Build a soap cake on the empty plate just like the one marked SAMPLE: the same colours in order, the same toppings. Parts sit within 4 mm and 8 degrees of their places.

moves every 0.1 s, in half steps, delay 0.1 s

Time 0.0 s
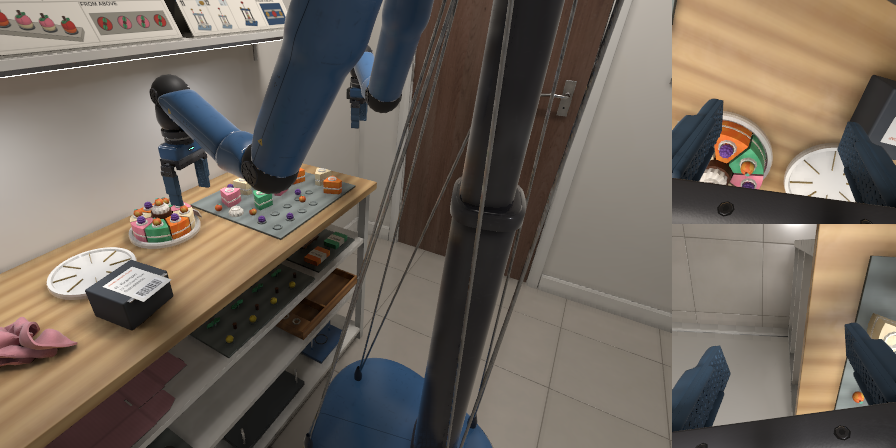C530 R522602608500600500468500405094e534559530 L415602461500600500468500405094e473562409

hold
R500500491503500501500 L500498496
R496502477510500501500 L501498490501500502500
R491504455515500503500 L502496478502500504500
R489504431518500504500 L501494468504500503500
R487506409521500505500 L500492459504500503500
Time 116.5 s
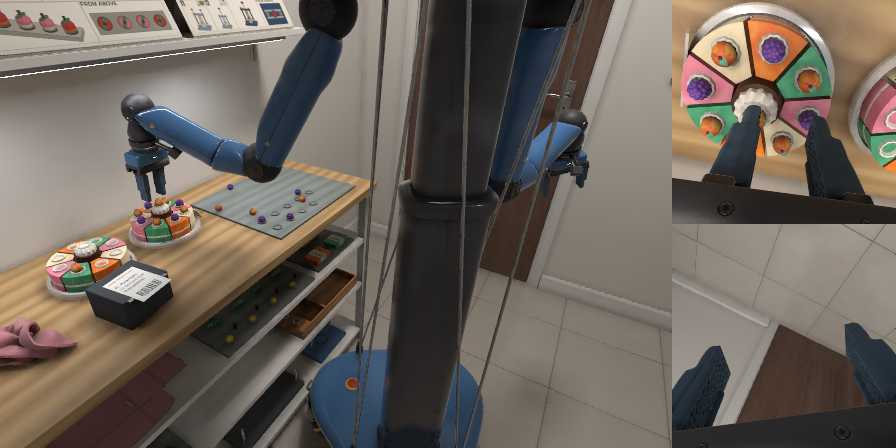C530 R673628523528593523404529499094e596595463 L380617492492600501456498410038e456586474

L543506609504496498500
L543510609503496496500
L545516608502496495500
L546522609
L544526610500498496500
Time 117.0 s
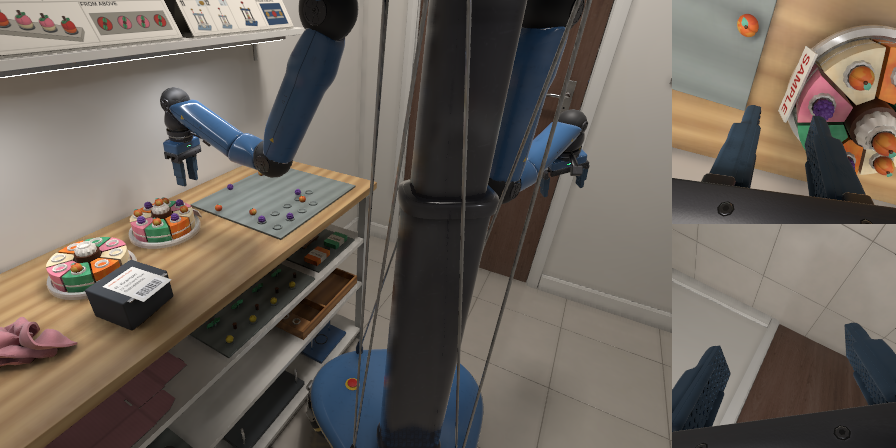C530 R673628523528593523404529499094e596595463 L392620522495600502460500408038e462587483

L543530609500496496500
L543536609500496496500
L544542606500496496500
L538544595501496497500
L532544580501496497500
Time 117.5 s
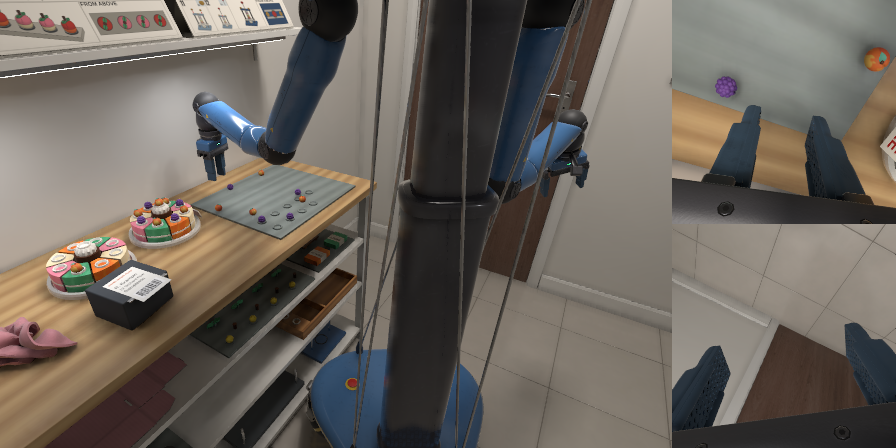C530 R673628523528593523404529499094e596595463 L404630552498600501463500407038e463583496

L523538558499498498500
L513530536499500498500
L505516518
hold
hold
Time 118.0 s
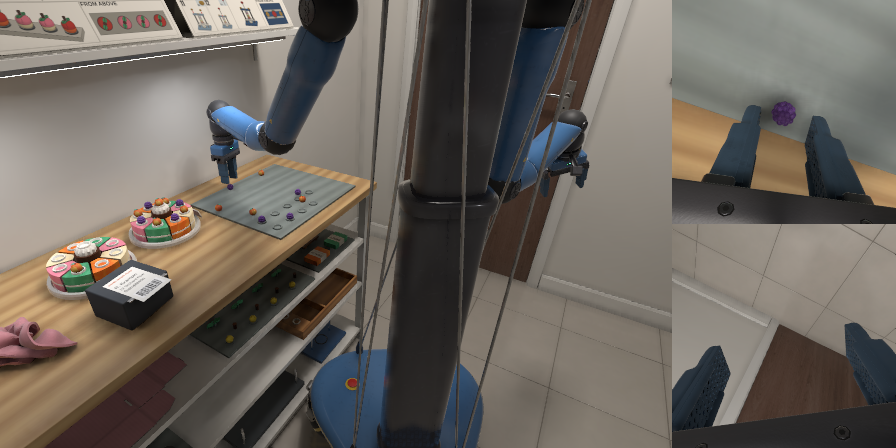C530 R673628523528593523404529499094e596595463 L409638564500600499464499407038e462580504

hold
L499512498
L497524499
L497530499
L498528501500500500479
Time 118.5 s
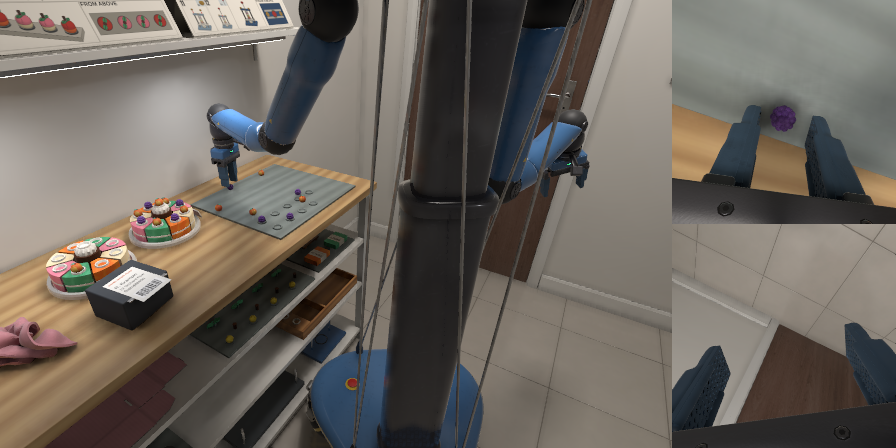C530 R673628523528593523404529499094e596595463 L409641563500600500464500407038e462580504

L500518500
L502508499
L502504499
hold
hold
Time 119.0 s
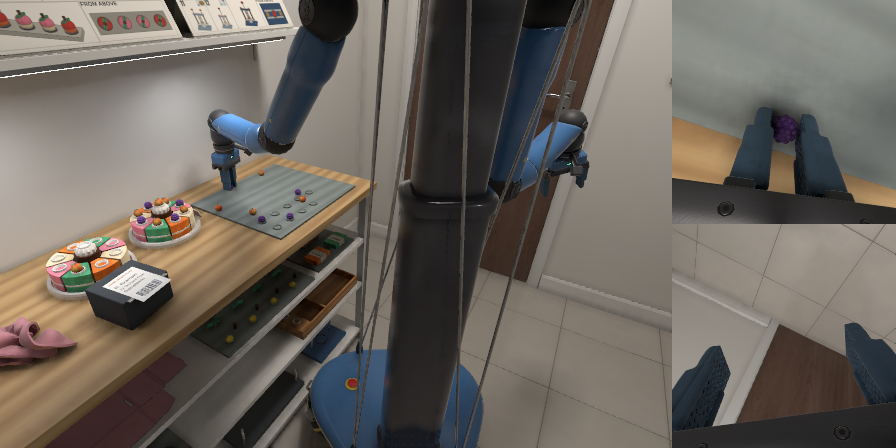C530 R673628523528593523404529499094e596595463 L409645563500600500464500407022e462579504

hold
L500500500500500500494
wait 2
L500486500
L498470496
L492456486503500501500
L483448473
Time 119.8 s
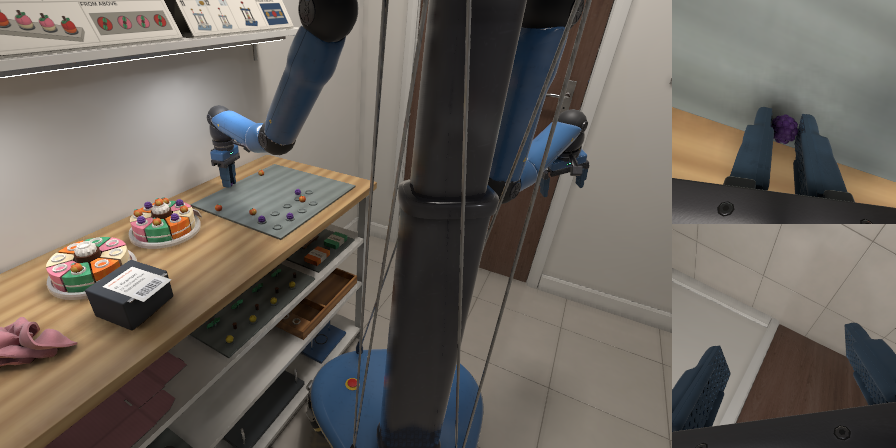C530 R673628523528593523404529499094e596595463 L408641563500600500464500407021e462580504

L471444452501500502500
L460442431501500502500
L450446409501500502500
L443448396499500503500
L445456391499500503500
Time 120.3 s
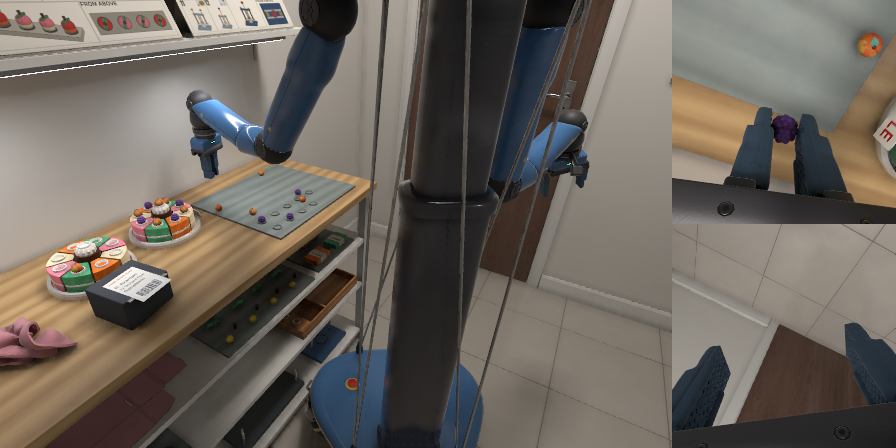C530 R673628523528593523404529499094e596595463 L398625544498600502464501407021e461583496

L447462390499500503500
L450470388499498503500
L452478387
L453484384499500503500
L455490383497500504500
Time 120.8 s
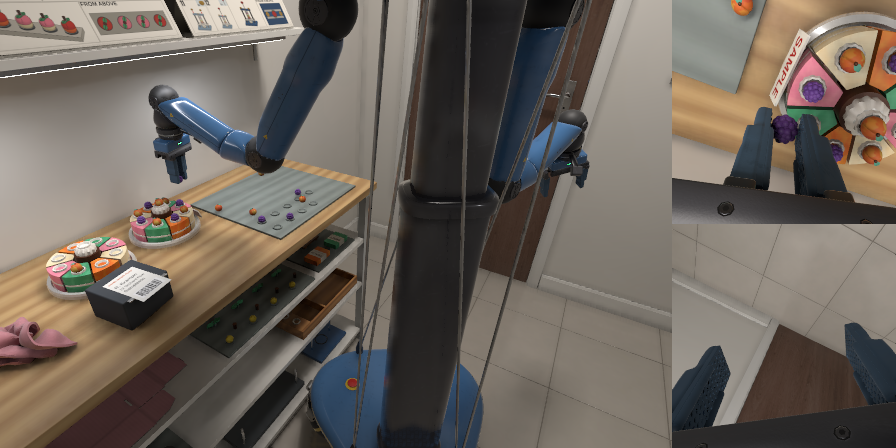C530 R673628523528593523404529499094e596595463 L384617514495600503465501406021e457584484

L460496385496500502500
L462500384
L465504382497500499500
L468508383
L471512384496500497500
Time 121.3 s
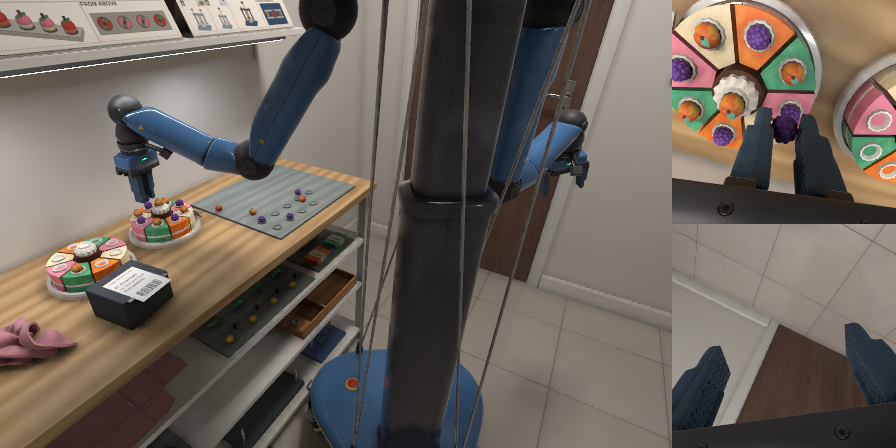C530 R673628523528593523404529499094e596595463 L373617481495600501464500407021e452584472

L472516381
L476518381498500496500
L480520383
L482520396499500498500
L485518410498500496500
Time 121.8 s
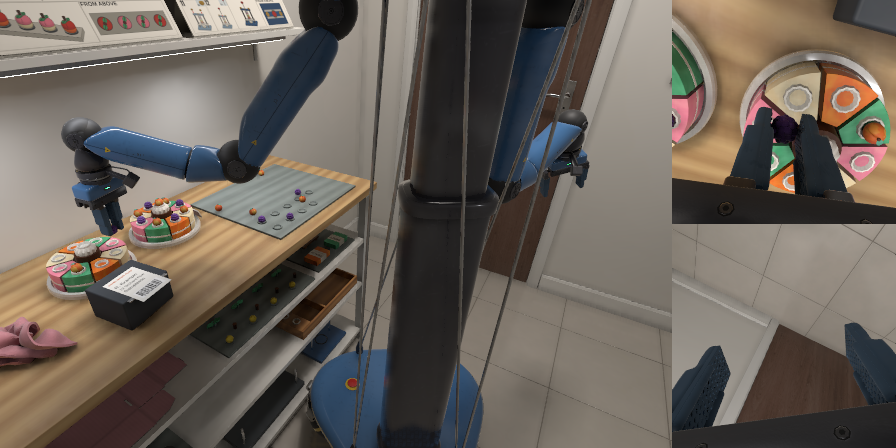C530 R673628523528593523404529499094e596595463 L367622449498600500464500407021e446580460

L492516436
L494514460499500498500
L497508481
hold
hold
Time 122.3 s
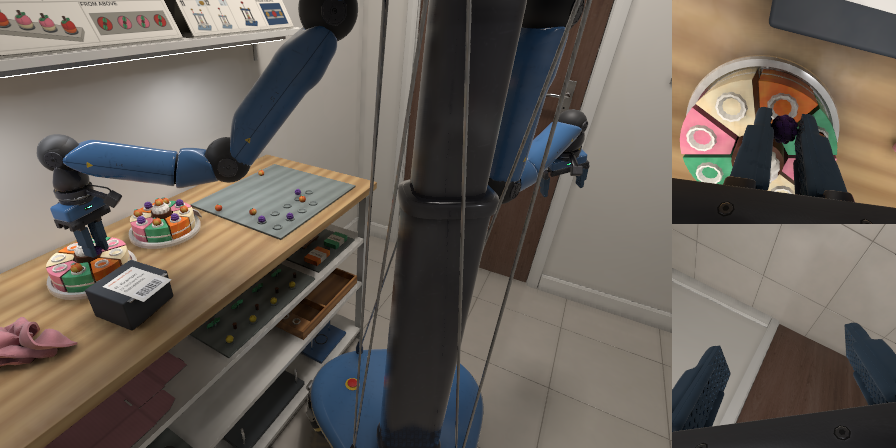C530 R673628523528593523404529499094e596595463 L365625436500600500464500407021e442576453

hold
hold
L501512502
L499524503
L499530503
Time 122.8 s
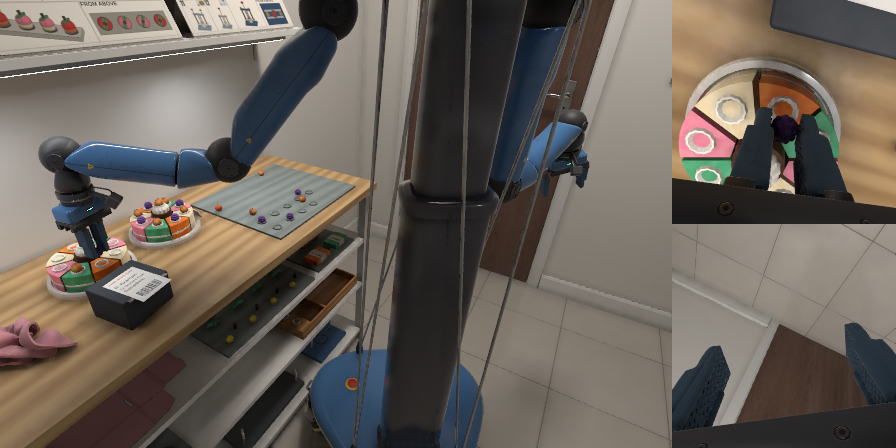C530 R673628523528593523404529499094e596595463 L365627436500600500464500407021e442577453

L500528500
L500522500
L500512500500500500510
L500504500501500502508
L500500500
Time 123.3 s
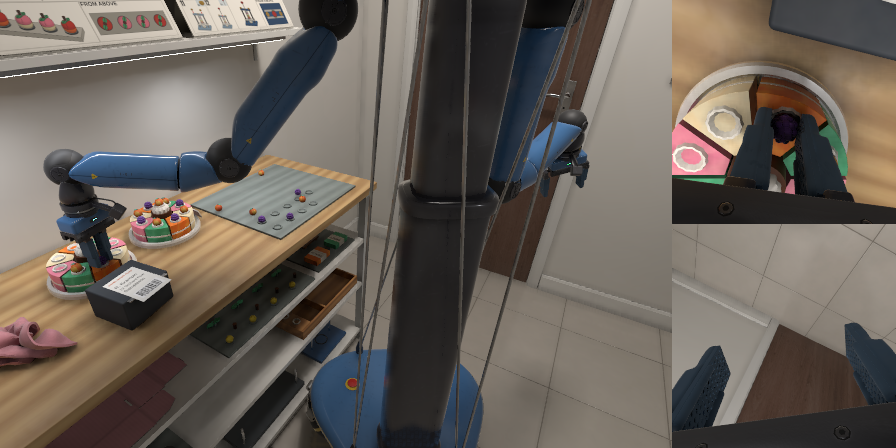C530 R673628523528593523404529499094e596595463 L365633437500600500464500407021e443577454

hold
hold
hold
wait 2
L500474500
L501450502
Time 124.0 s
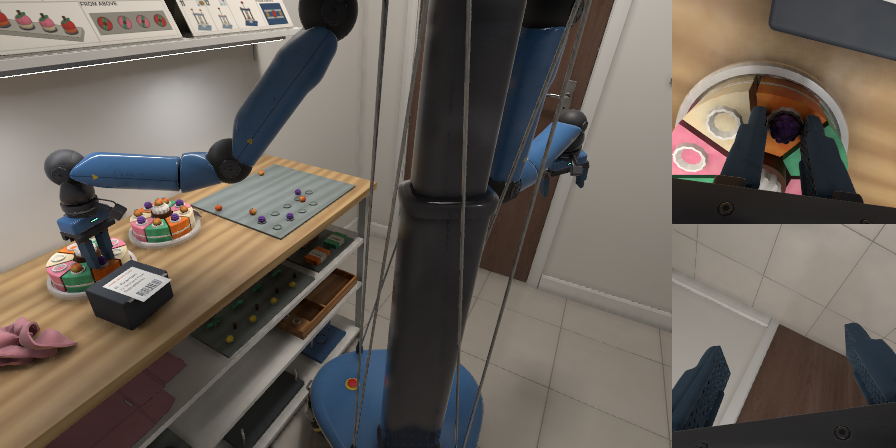C530 R673628523528593523404529499094e596595463 L365633437500600500464500407029e443577454

L503450514498500501500
L507462530499500503509
L514470554500500504500
L519476576
L526480598499500503500
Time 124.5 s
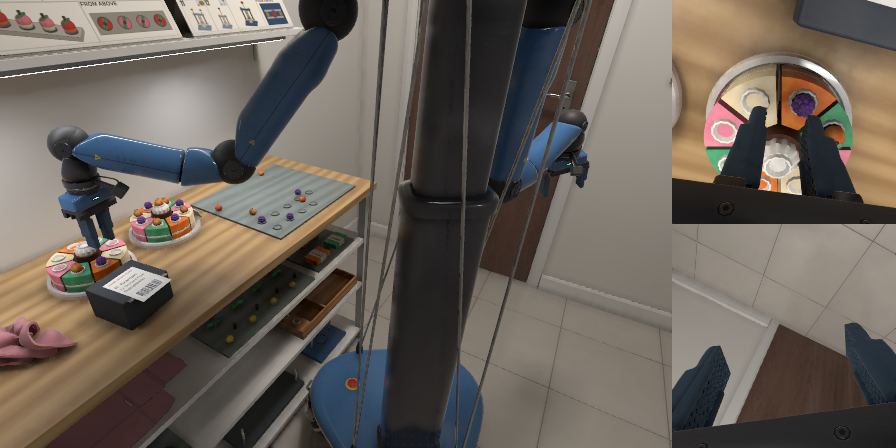C530 R673628523528593523404529499094e596595463 L366622443497600500464499407029e445579457

L531486611500500504500
L533490614502500504500
L533492614
L534494613504500503500
L536496612
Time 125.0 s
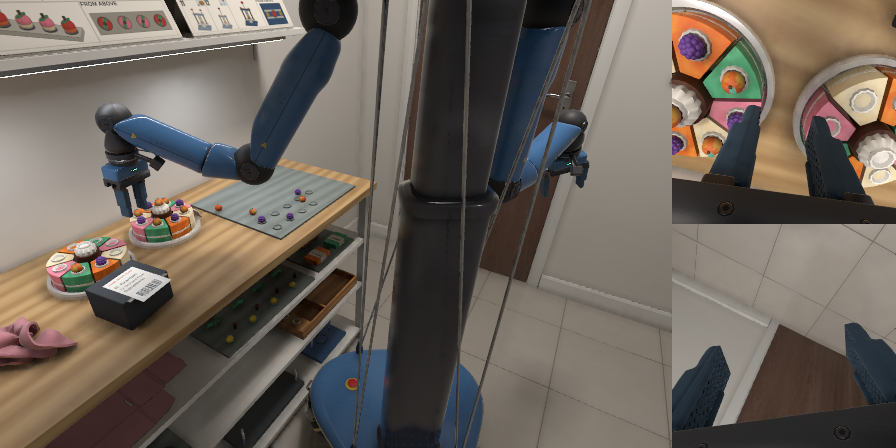C530 R673628523528593523404529499094e596595463 L375618473494600500464498407038e454585468

L538500611503500501500
L538502611504500500500
L541504612
L542508611
L544512610504500498500
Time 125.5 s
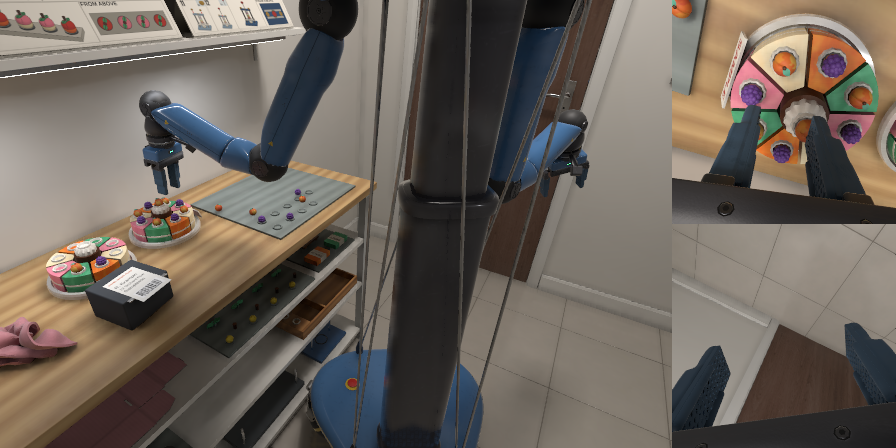C530 R673628523528593523404529499094e596595463 L385618504493600502465499406038e460587478

L546516609
L546518609503500496500
L548520608
L549524607501500497500
L549526607501500497500
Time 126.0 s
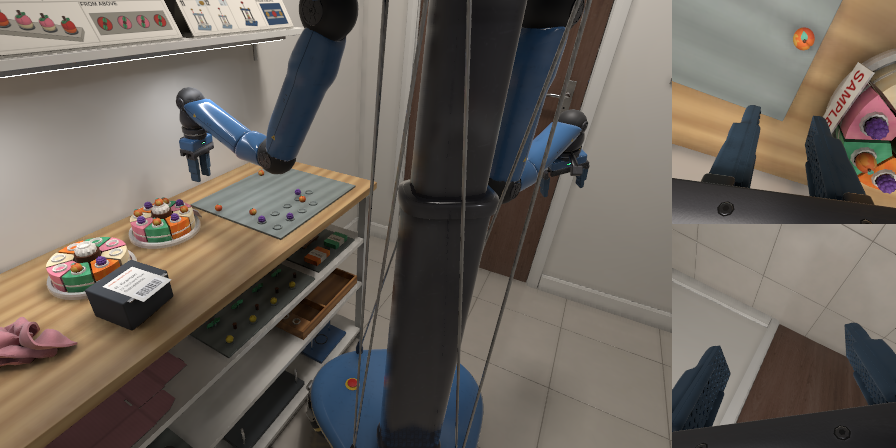C530 R673628523528593523404529499094e596595463 L398622535495600503465501406038e464586489

L551524606500500496500
L553524605
L555526605501500497500
L557526604501502497500
L557524604499502498500
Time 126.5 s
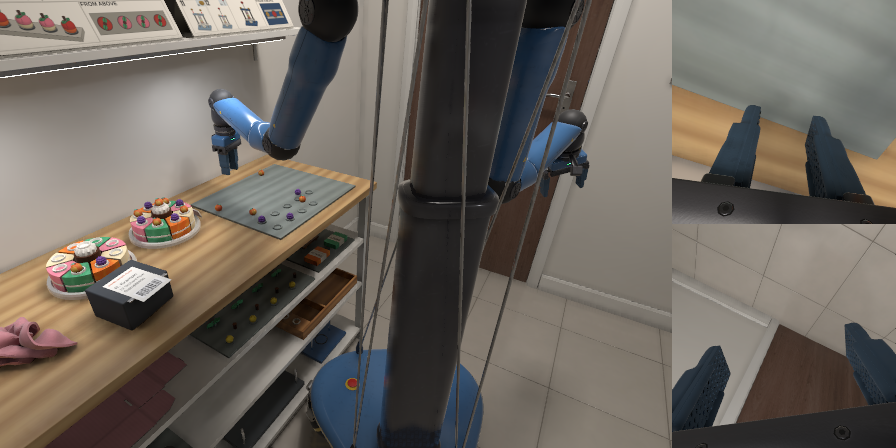C530 R673628523528593523404529499094e596595463 L413630564498600502465501406038e466582503

L557522601499500498500
L552520590
L544518576499500498500
L531514553
L521510534
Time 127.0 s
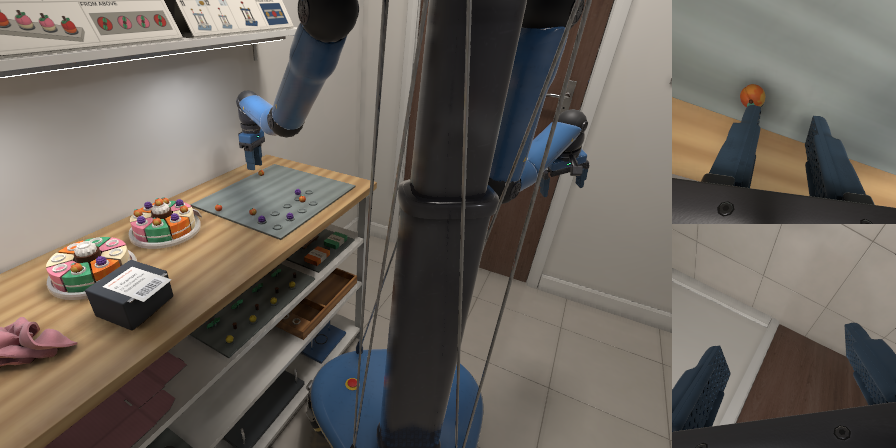C530 R673628523528593523404529499094e596595463 L428636590499600500465500406038e467571520

L509506516502500499500
hold
hold
L500498500
hold
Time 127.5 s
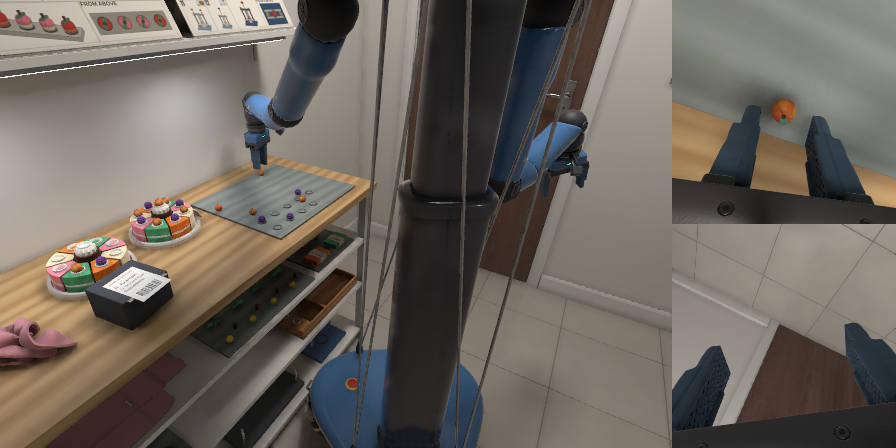C530 R673628523528593523404529499094e596595463 L431638595500600500465500406038e467567524

L500500500
L500506500
L500518500
L502526499
L502530499
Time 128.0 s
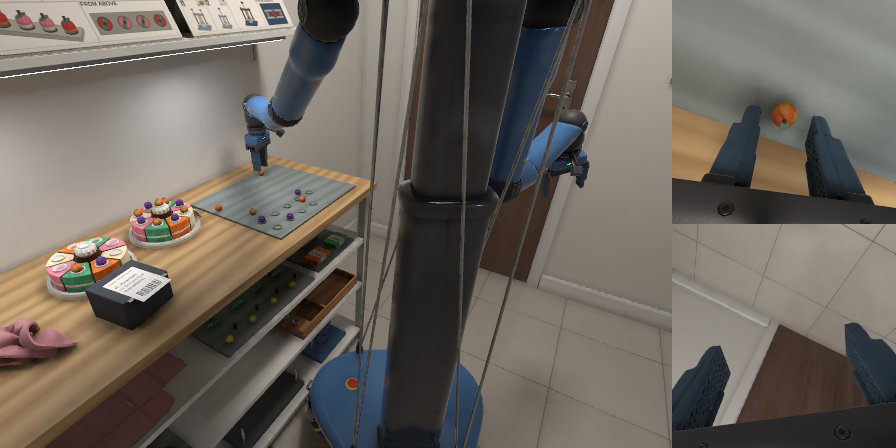C530 R673628523528593523404529499094e596595463 L431640595500600500465500407038e467567525

L500524500500500500479
L500514500
L500506500
L500502500
hold
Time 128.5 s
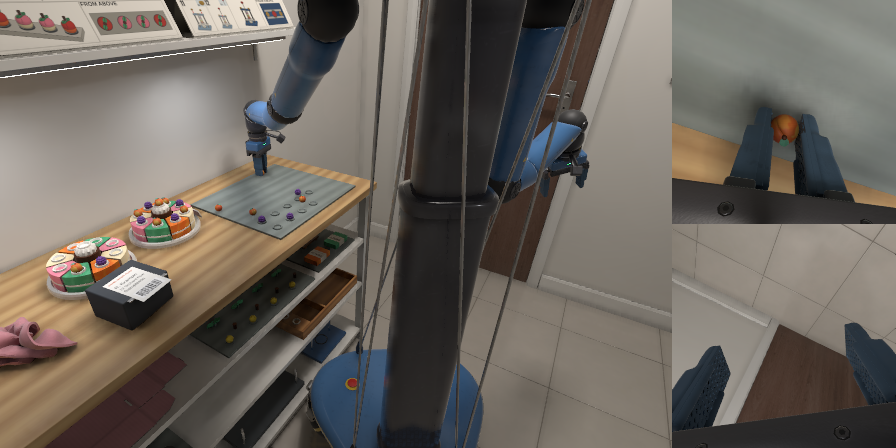C530 R673628523528593523404529499094e596595463 L431645595500600500465500407021e466565526

hold
L500500500500500500495
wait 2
L500488500
L499476498
L494472485503500501500
L487470468504500503500
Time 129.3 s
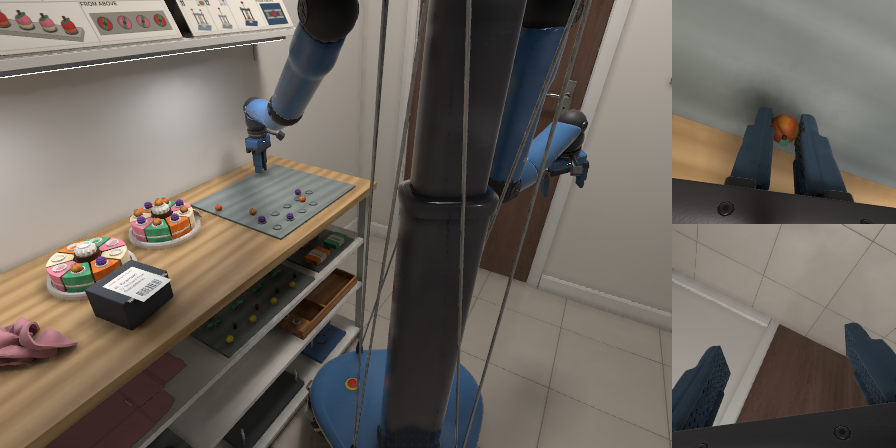C530 R673628523528593523404529499094e596595463 L430642595500600501464501407021e466566525

L477470446504500503500
L469468426504500503500
L461468407504500503500
L454468395502500504500
L452470387502500504500
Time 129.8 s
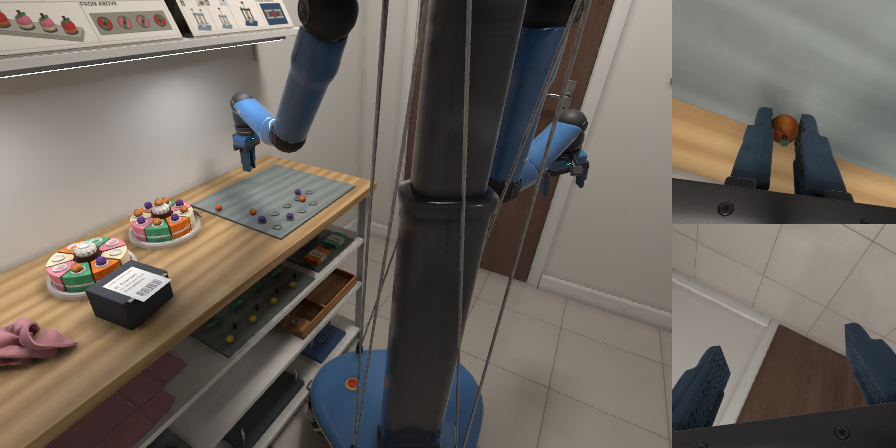C530 R673628523528593523404529499094e596595463 L422633576497600505464504407021e469580509

L452470387502500504500
L451470390500500504500
L450470388498500505500
L452470387499500507500
L453470389
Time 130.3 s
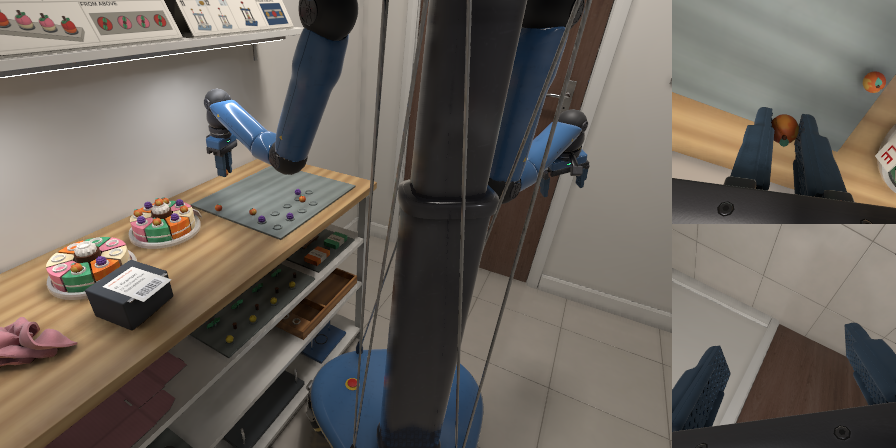C530 R673628523528593523404529499094e596595463 L409624545492599507464504407021e470588491

L450472388498498505500
L450474388498498505500
L451478390496500505500
L450482388496500505500
L450484388495500503500
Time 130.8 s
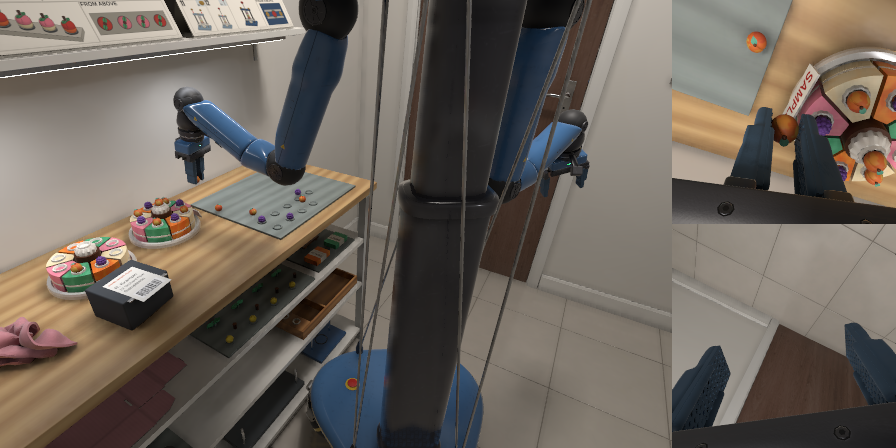C530 R673628523528593523404529499094e596595463 L396617515488599506464502407021e470590480

L452490387
L451494390495500498500
L451500390494498497500
L450504388493498495500
L450510388494500494500
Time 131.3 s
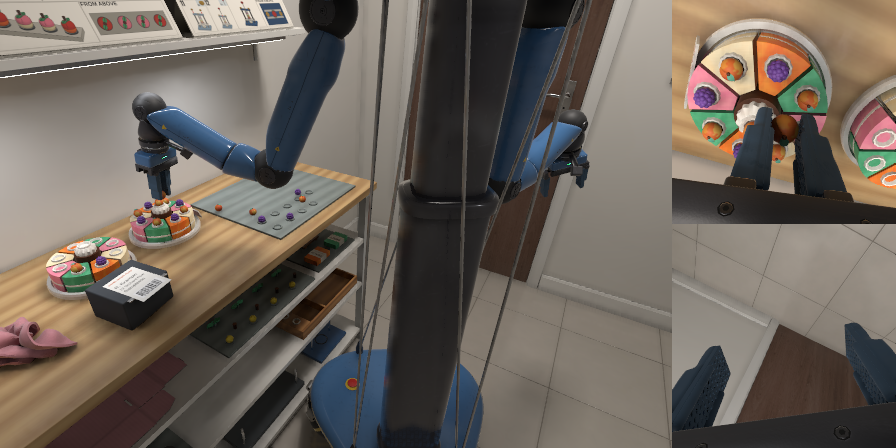C530 R673628523528593523404529499094e596595463 L383616484489599503465498406021e463589472

L450516391496500493500
L452524392498500492500
L458528402498500492500
L464528417498500492500
L473524442499500494500
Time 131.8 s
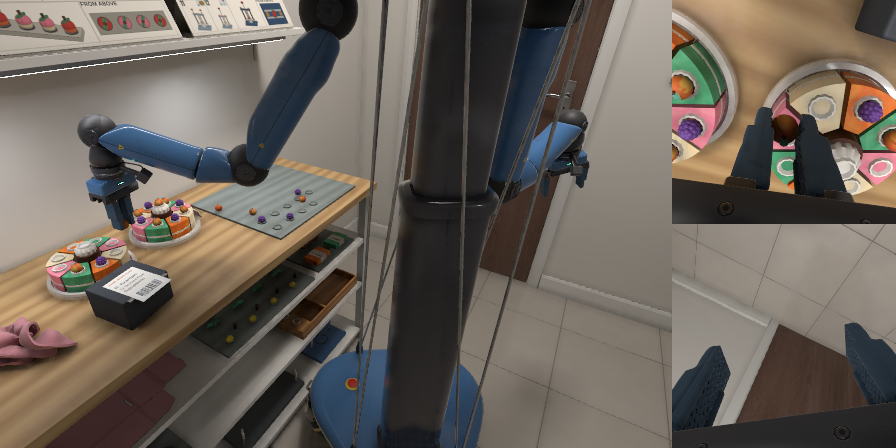C530 R673628523528593523404529499094e596595463 L370622456497600500464499407021e451583462

L483520464500500496500
L491512484
hold
L500500500
hold
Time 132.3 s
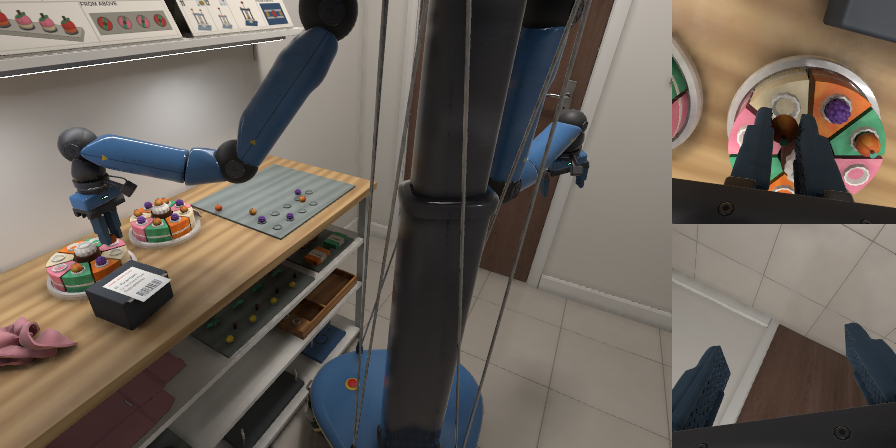C530 R673628523528593523404529499094e596595463 L367625449500600500464500407021e445579459

L500502500
L500512500
L499522498
L499528498
L500530500
L500522500
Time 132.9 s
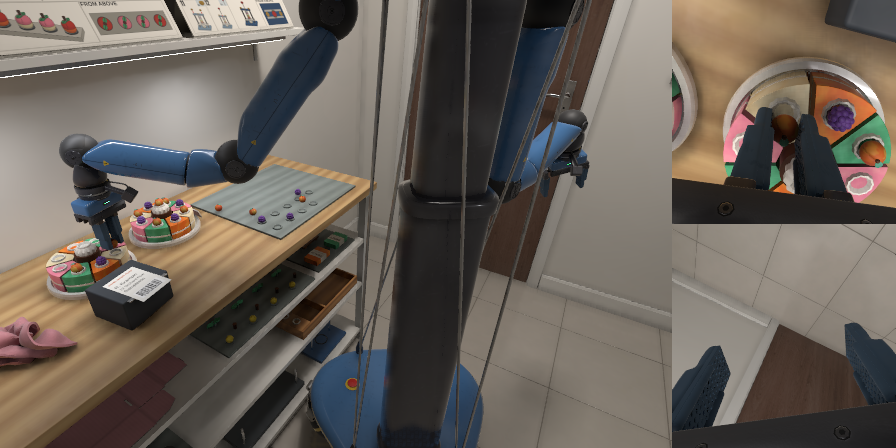C530 R673628523528593523404529499094e596595463 L367630448500600500464500407021e446580459

L500512500500500500510
L500504500500500500508
hold
hold
hold
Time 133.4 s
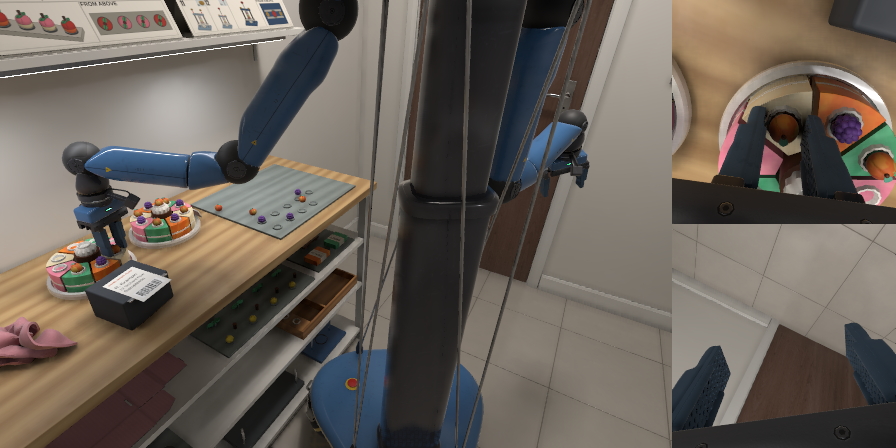C530 R673628523528593523404529499094e596595463 L367633449500600500464500407031e446580459

hold
hold
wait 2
L500474500
L503452501
L511452512498500505500
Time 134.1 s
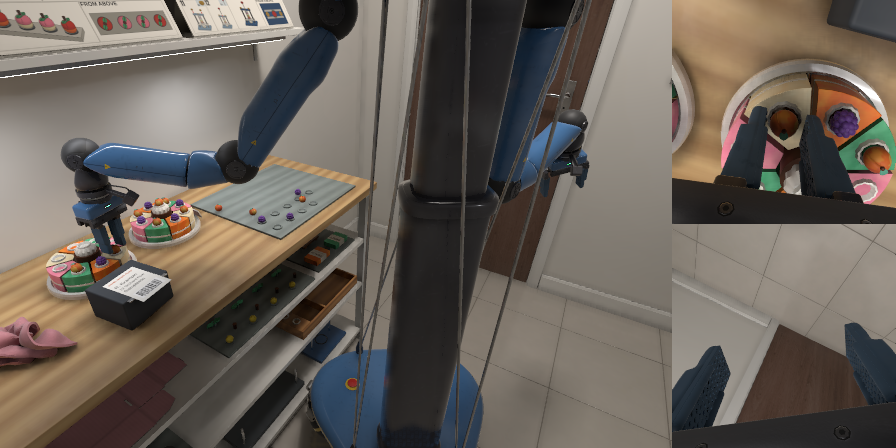C530 R673628523528593523404529499094e596595463 L367629449500600500464500407029e446580459

L523466526499502507509
L542478543499504507500
L557486562499504507500
L571492580500506504500
L584498591502508504500
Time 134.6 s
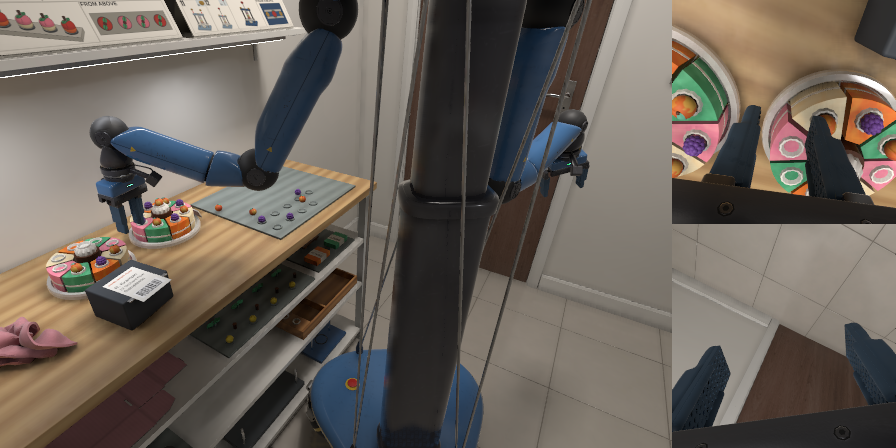C530 R673628523528593523404529499094e596595463 L377622460493600500462497408038e456586463

L588502595502508504500
L588504595502508504500
L586508594504508503500
L586510594504508500500
L588510595504508498500
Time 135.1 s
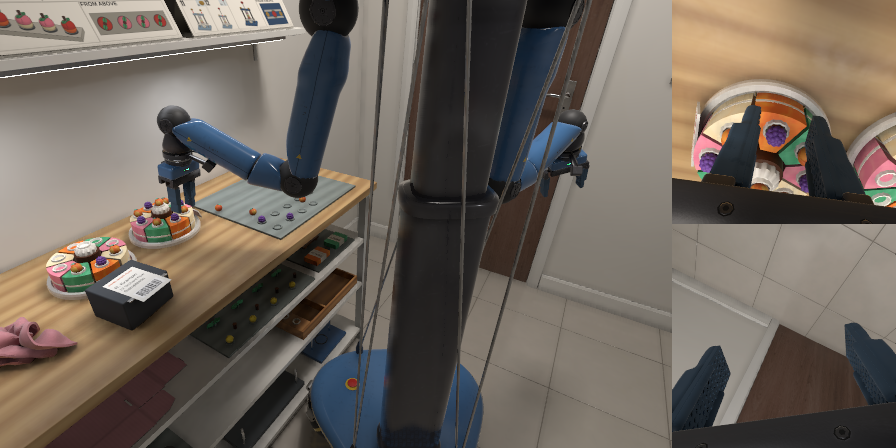C530 R673628523528593523404529499094e596595463 L401623486489599502455497411038e478594469

L588512595503508496500
L588512595503508496500
L587512596504508495500
L587514596503508494500
L588514595502508495500
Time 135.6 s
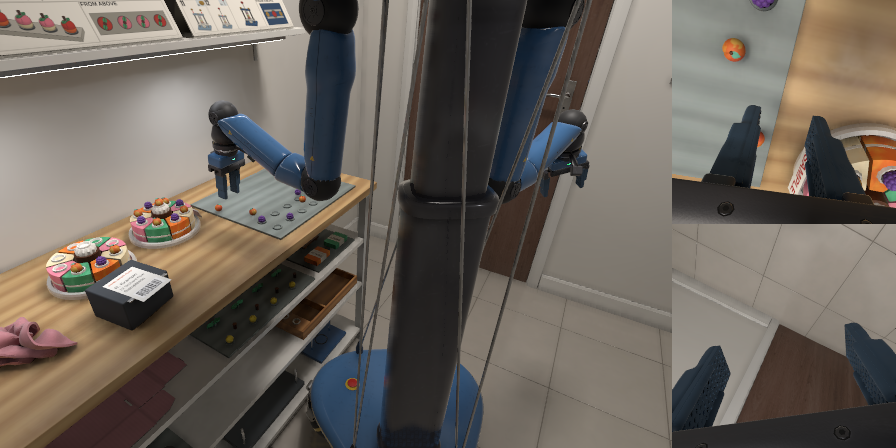C530 R673628523528593523404529499094e596595463 L425626512492600504448500414038e492596469

L588514595502508495500
L587514596501508493500
L587514596499508494500
L588514598500508496500
L588512598500508496500
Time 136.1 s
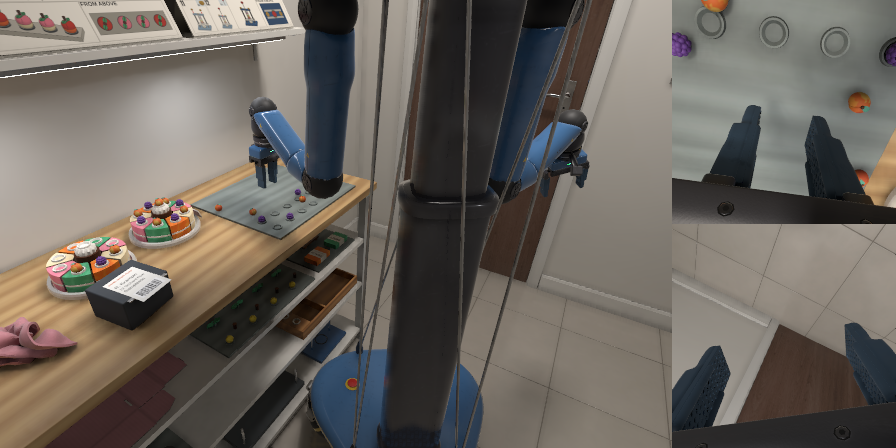C530 R673628523528593523404529499094e596595463 L449629538497600504442501418038e493596472

L587512596498508496500
L587512596498508496500
L586510594498506496500
L578510585498506496500
L567510573499506498500
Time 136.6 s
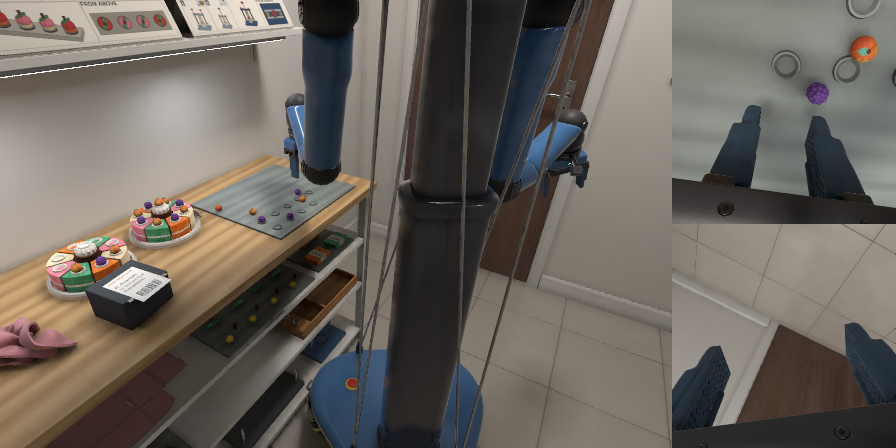C530 R673628523528593523404529499094e596595463 L473632564499600501437500422038e492593486

L548508554499504498500
L530504534499502498500
L514502517
hold
hold
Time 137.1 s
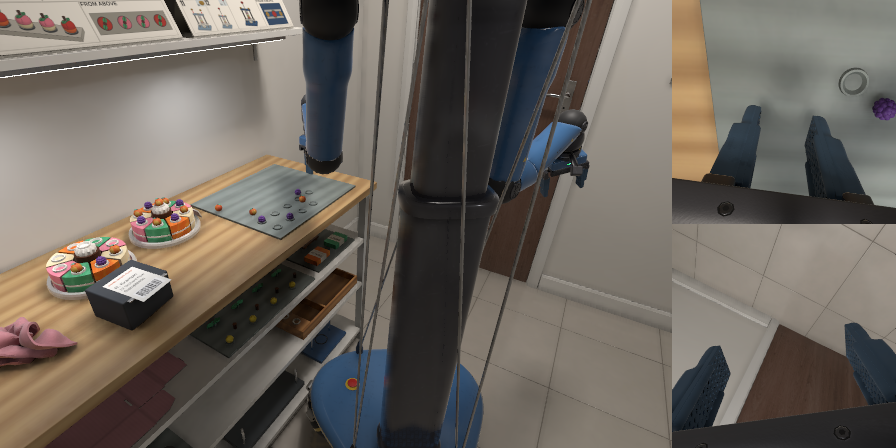C530 R673628523528593523404529499094e596595463 L482634574500600500435500424038e493590497

hold
B497502500
B489508500
B479515500
B471521501
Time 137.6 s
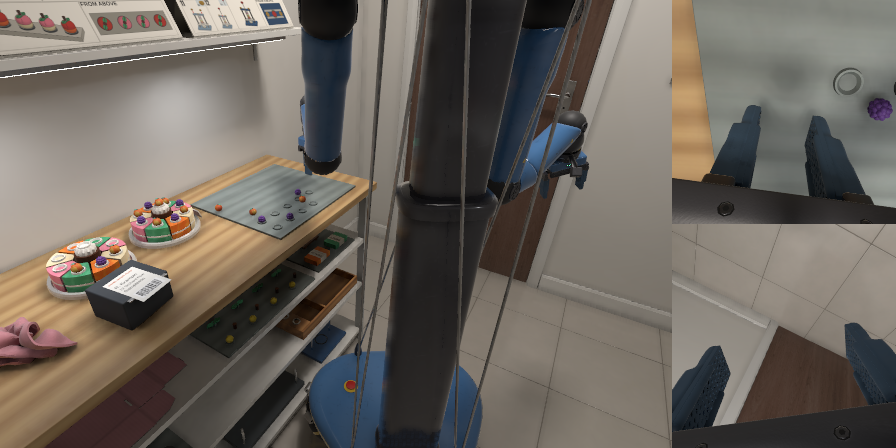C530 R672628521528593522404529499094e595595461 L480634572499600500435499424038e492590495

B466524501
B467524501
B474519500
B484512500
hold
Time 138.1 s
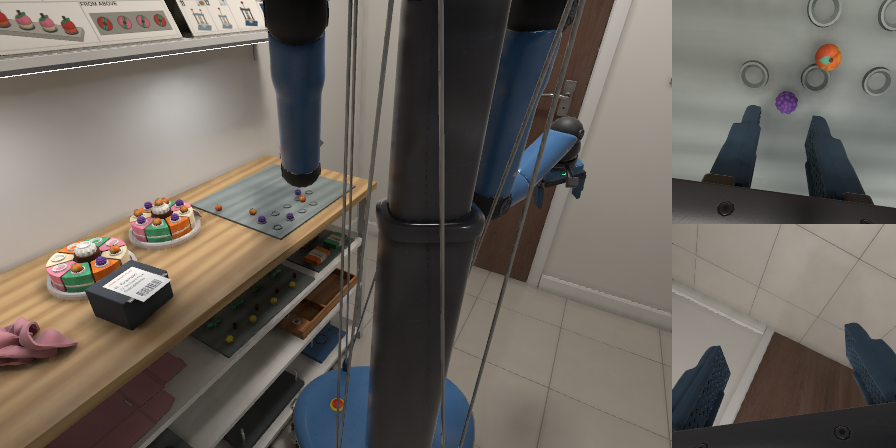C530 R659627502529593523404530499094e584595444 L468634553500600501435501424038e480590477

hold
hold
hold
hold
hold
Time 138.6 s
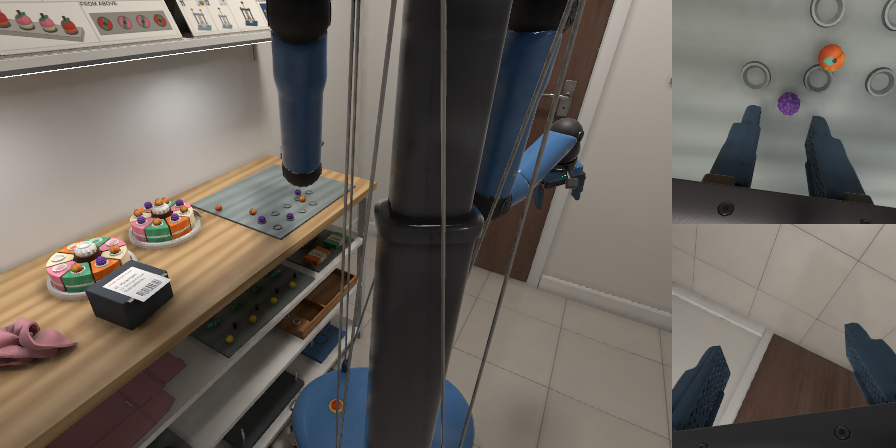C530 R660628504528593522404529499094e583595443 L469634554500600500435500424038e479590476

hold
hold
hold
hold
L499504498
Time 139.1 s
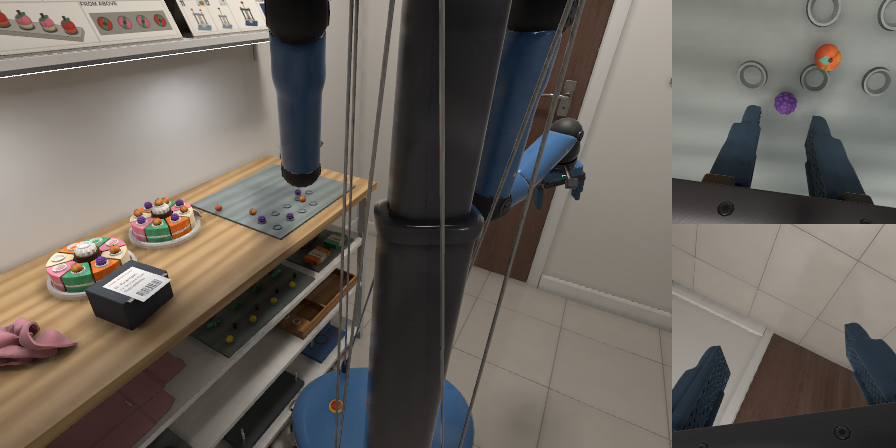C530 R660628503528593523404529499094e583595443 L468634554500600500435500424038e479590476

L499508498
L499510498
L500512500
L500512500
L500508500
